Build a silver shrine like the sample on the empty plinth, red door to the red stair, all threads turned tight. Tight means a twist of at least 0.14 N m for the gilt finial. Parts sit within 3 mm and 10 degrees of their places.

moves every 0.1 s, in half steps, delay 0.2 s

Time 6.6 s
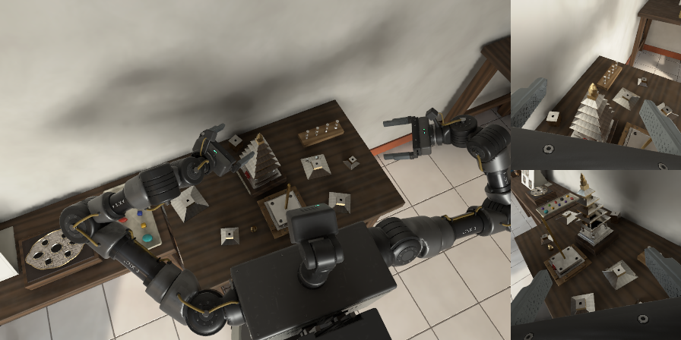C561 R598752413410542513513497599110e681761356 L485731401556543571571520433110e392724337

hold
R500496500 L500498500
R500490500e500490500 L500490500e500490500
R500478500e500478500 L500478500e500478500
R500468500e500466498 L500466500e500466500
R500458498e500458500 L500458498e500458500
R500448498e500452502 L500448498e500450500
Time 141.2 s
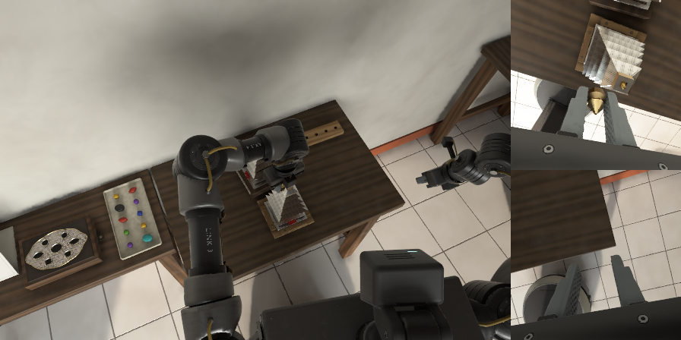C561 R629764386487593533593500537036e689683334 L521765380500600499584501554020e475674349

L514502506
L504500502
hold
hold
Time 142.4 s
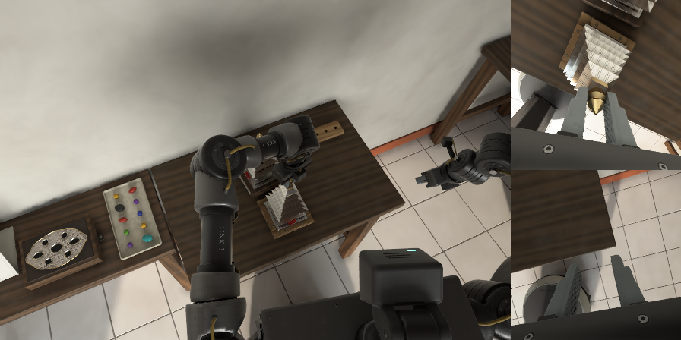C561 R628764386487593533593500537036e689682334 L524769385500600500578500562020e479676350

L500514498
hold
hold
hold
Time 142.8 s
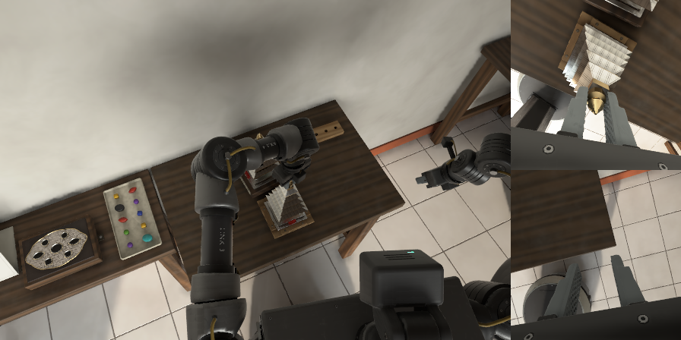C561 R628764386487593533593500537036e689682334 L524771384500600500578500562020e479677350

L500502502500534500500
L500502502500568500500
L500502502500596500500
L500502502500606500500
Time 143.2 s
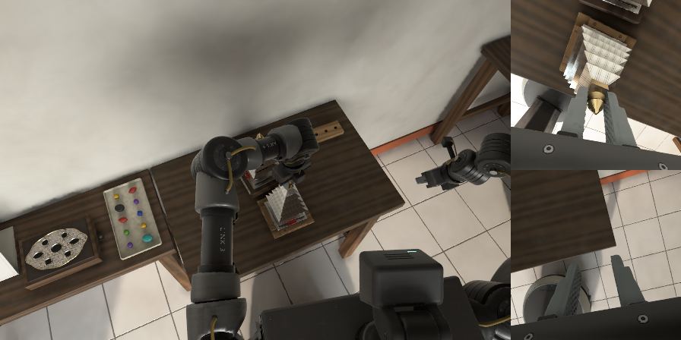C561 R628764386487593533593500537036e689682334 L524771384500600500590500544020e480676350

L500502502500612500500e514470494
L502502502500614500500
L502502502500612500500
L502502502500612500500e508484496
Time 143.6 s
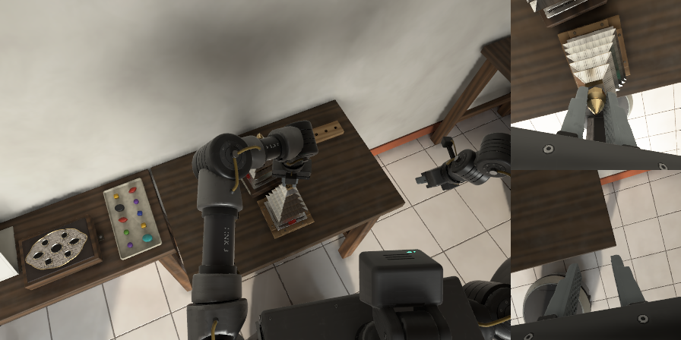C561 R628764386487593533593500537036e688682334 L524771384500600500596500471020e483671349

L502502502500612498500e502498500
L502502502500612498500
L502502500500614500500e502500500
L502502500500614500500e500506502
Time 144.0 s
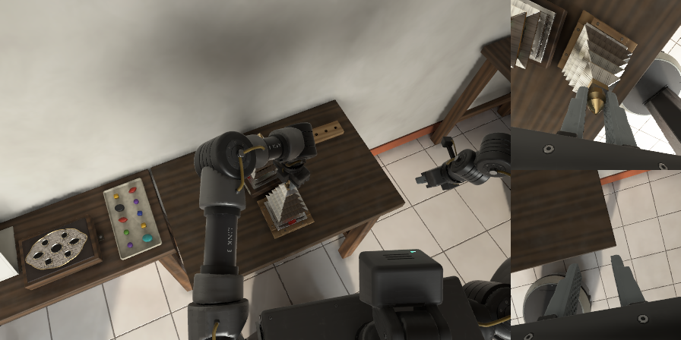C561 R628764386487593533593500537036e688682334 L524771384500600500549500413020e484668349

L502502500500612500500e500506502
L502502500500610500500e502502500
L502502500500612500500
L502502500500612500500
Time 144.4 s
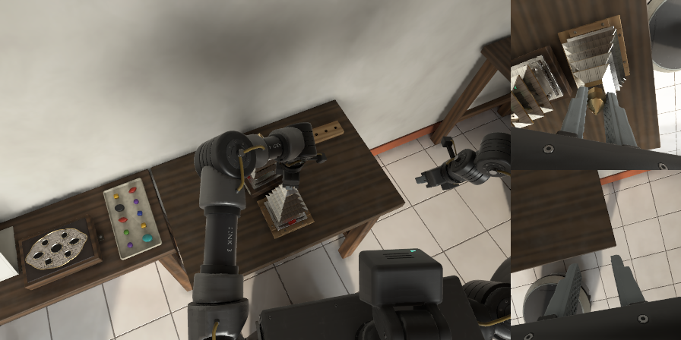C561 R628764386487593533593500537036e689682334 L524771385500600500474500404020e484669349

L502502498500604500500
L502500498498590500500
L502500498498556500500
L502500498500522500500
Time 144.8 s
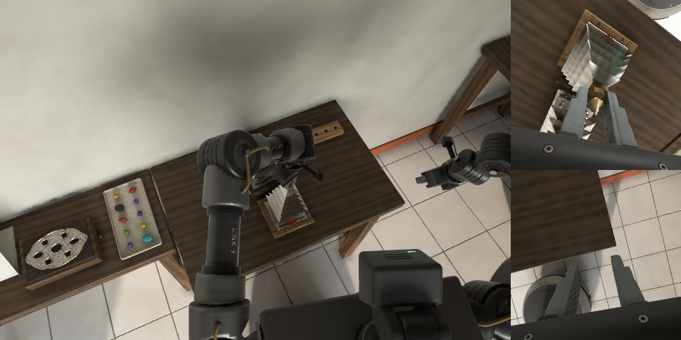C561 R628764386487593533593500537036e689683334 L524771385500600500417500445020e487665348

hold
hold
L502500498500500500510
L502500498500500500509
hold
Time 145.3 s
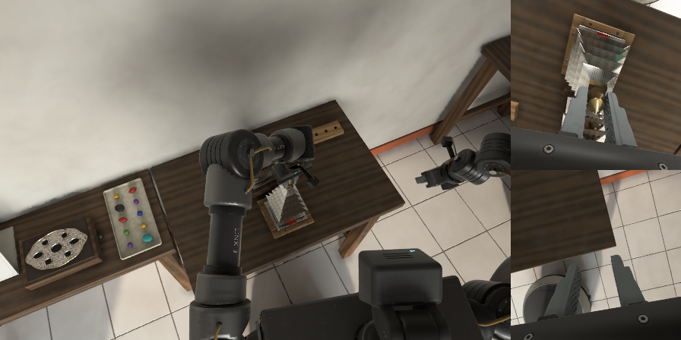C561 R628764386487593533593500537036e689683334 L524771385500600500412500453020e487664347

hold
L500500500500494500500
L500500500500464500500
L498500500500432500500
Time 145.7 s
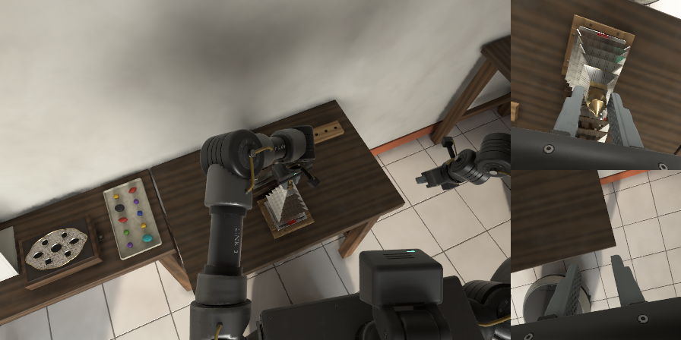C561 R628764386487593533593500537036e689683334 L525771384500600500412500453029e488664347

L498500500500404500500
L498500502500394500500
L500502500500388500500
L500500500500388500500
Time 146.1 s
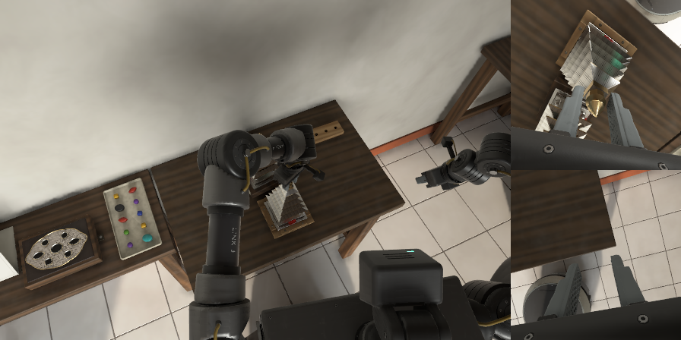C561 R628764386487593533593500537036e689683334 L525771384500600500437500422029e485667348

L500500500500388500500
L498500500500388500500
L498502498500386500500
L498500500500388500500
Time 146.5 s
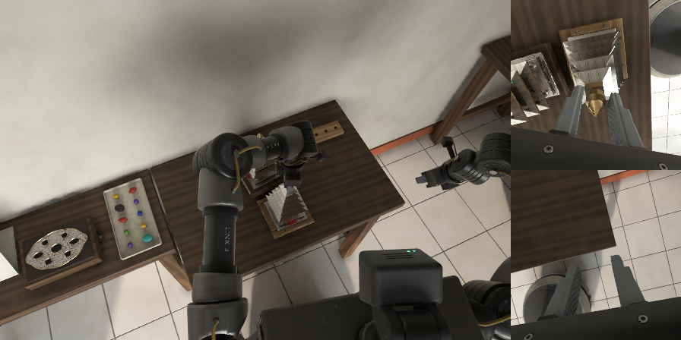C561 R628764386487593533593500537036e689683334 L525771385500600500519500402029e481674350

L500500500500386500500
L500500500500386500500
L500500500500386502500e502510502
L500500500500386502500e506496500
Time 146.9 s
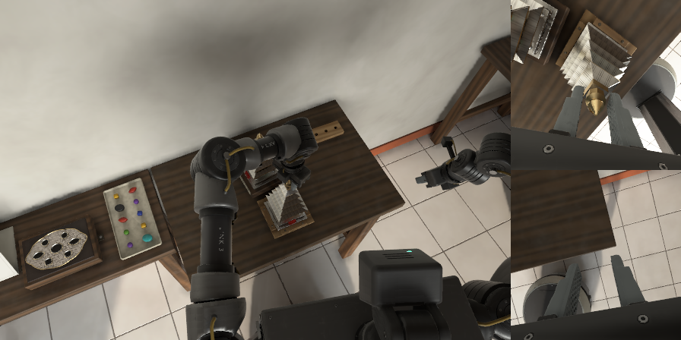C561 R628764386487593533593500537036e689683334 L524771385501600500577499437029e478679350

L502500500500386500500e506496500
L500500498502388500500e500502500
L498498500502388500500e498500500
L498500500500388500500e504498500
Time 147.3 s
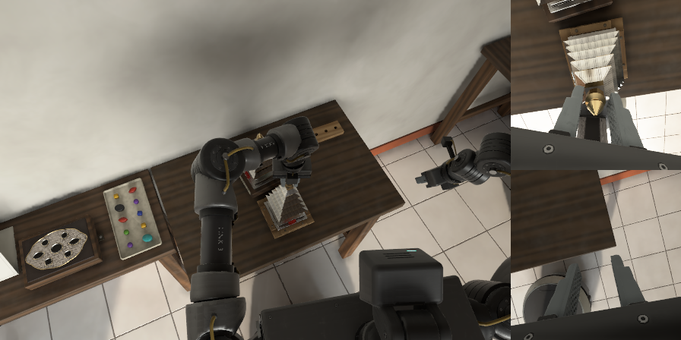C561 R628764386487593533593500537036e689682334 L525771385500600500598500520029e478680351

L500500500500386500500e502500500
L500500498500388500500e504498500
L500500498500388500500e500500500
L500500500500386500500e502498500
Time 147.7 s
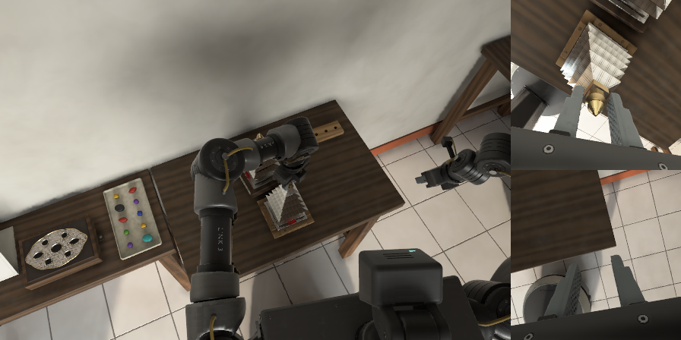C561 R628764386487593533593500537036e689682334 L524771385500600500563500577029e478680351

L500500500500388500500e504500500
L498498500500386500500e500502500
L498500500500386500500e502498500
L500500500500388500500
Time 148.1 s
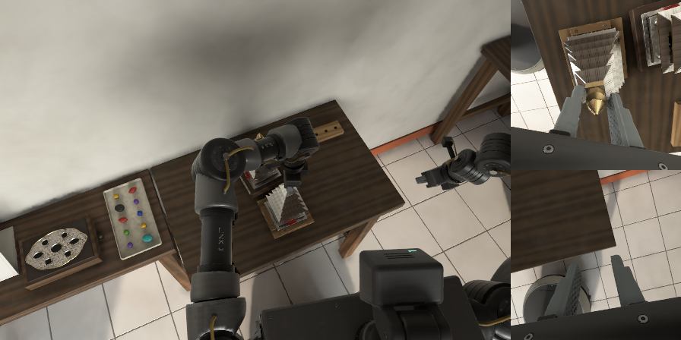C561 R628764386487593533593500537036e689682334 L524771384499600500481500598029e479680351

L500500500500388500500e502500500
L500500498500388500500e498504500
L500498498500396500500
L500500500500408500500e494508500
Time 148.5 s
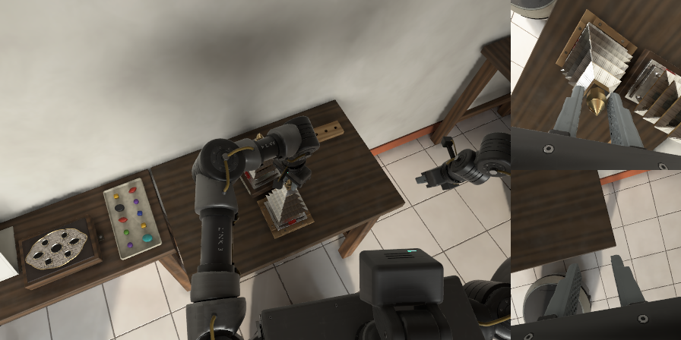C561 R628764386487593533593500537036e689683334 L524771385500600500417500556029e479680351

L500500500500442500500
hold
hold
hold
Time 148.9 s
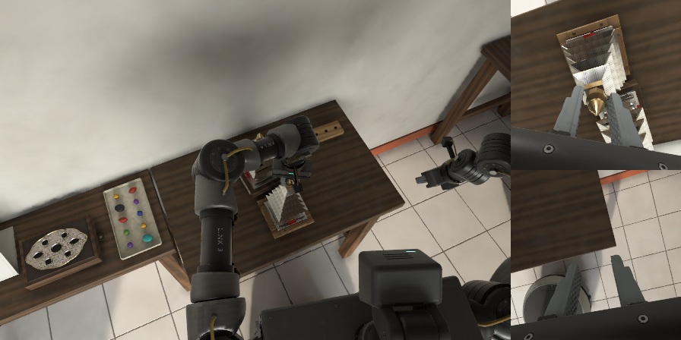C561 R628764386487593533593500537036e689683334 L525771385500600500400500507029e479681351

L498500500500500500471
hold
hold
hold
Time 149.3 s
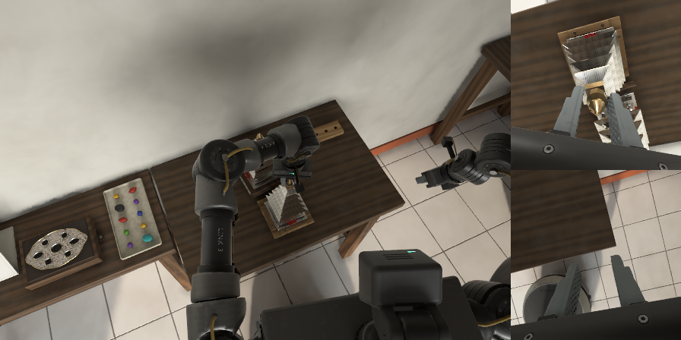C561 R628764386487593533593500537036e689683334 L524771385499600500400499506021e478681351

L500500500500506500500
L500500500500534500500
L500500500500568498500
L500500500500594498500
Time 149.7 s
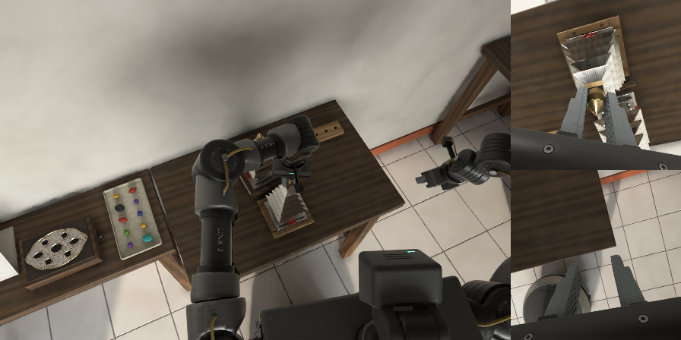C561 R628764386487593533593500537036e689683334 L524771385499600500400499510020e479681351

L500500500500606500500e508468496
L500500500500610500500
L500500500500614500500
L500500500500614500500
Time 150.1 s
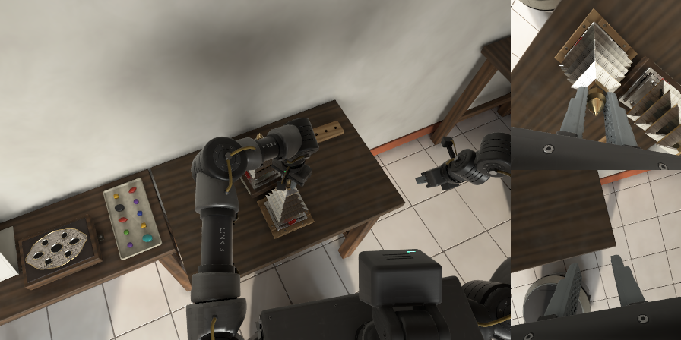C561 R628764386487593533593500537036e688682334 L524771385500600500433500575020e480676350

L500500500500612500500e516470494
L500500500500612500500
L500500500500612500500
L500500500500612500500e506490498
